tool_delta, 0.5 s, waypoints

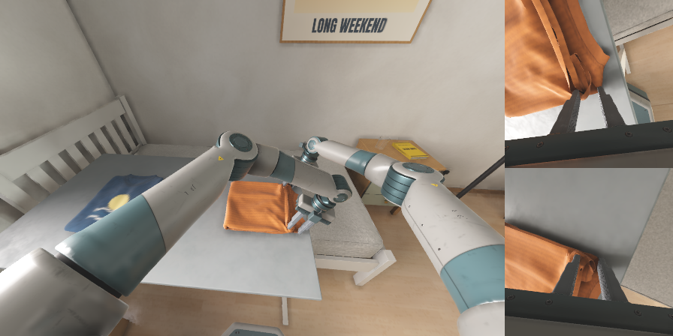R 190 633 612, -34 94 3, 94 34 6, 36. L 174 633 363, -34 94 2, 90 33 -29, 36. Base. Camera 666, 0 65 76, 100 0 0

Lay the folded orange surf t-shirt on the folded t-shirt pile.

R497498473484498504505 L503498472485504504505 B500500500
